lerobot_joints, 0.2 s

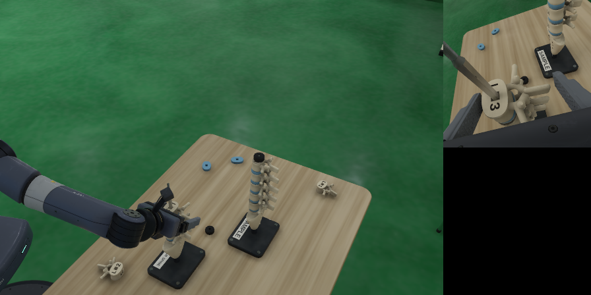R joints 7 48 55 -123 -72 -93, 689 107 233, 27 77 -57, 94 -33 0, 97. Torso joints 422. Base. Camera 948 -631 1089, -15 76 -63, 98 19 0
{"j1.pos": 6.6, "j2.pos": 47.8, "j3.pos": 55.0, "j4.pos": -122.8, "j5.pos": -72.4, "j6.pos": -93.4, "grip.pos": 88, "t1.pos": 422.4, "forward.pos": 0.0, "left.pos": 0.0, "turn_left.pos": 0.0}

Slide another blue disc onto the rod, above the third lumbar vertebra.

{"j1.pos": 8.0, "j2.pos": 46.7, "j3.pos": 55.0, "j4.pos": -123.2, "j5.pos": -74.1, "j6.pos": -93.3, "grip.pos": 88, "t1.pos": 422.4, "forward.pos": 0.0, "left.pos": 0.1, "turn_left.pos": 0.0}
